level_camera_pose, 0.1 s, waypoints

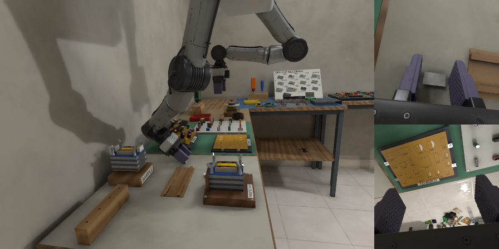R 153 125 1125, 0 100 0, 30 0 95, 94. L -32 352 855, 70 70 -15, -21 0 -98, 38. Base. Camera 379, -2 25 97, 100 7 0
R538531531500600500530500595094 L492588464570570485479500402038 B500500500

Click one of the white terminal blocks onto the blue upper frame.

R538531531500600500531500595094 L492589464569571486480500402038
